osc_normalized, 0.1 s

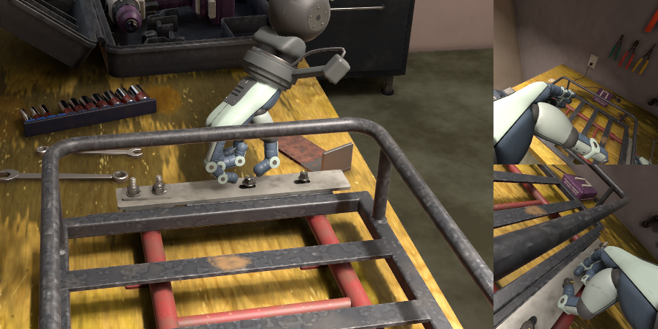R 581 -155 979, -4 24 -97, 98 -19 -8, 10, tips 15 23 91, 14 56 91, 6 37 62, -8 34 55. L 516 160 1352, 33 -78 -53, -86 -48 17, 81, tips 13 10 103, 18 -89 104, 3 -89 105, -11 -90 102. Camera 1046 505 1470, -50 -71 -50, -83 56 2

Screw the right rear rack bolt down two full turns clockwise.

[0.001, -0.002, -0.002, 0.000, 0.002, 0.206, 0.75, 0.000, 0.000, 0.000, 0.000, 0.000, 0.000, 0.000, 0.000, 0.000, 0.000, 0.000, 0.000, 0.000, 0.000, 0.000, 0.000, 0.000, 0.000, -1.00, 0.000, 0.000, 0.000, 0.000, 0.000, 0.000, 0.000, 0.000, 0.000, 0.000, 0.000, 0.000]
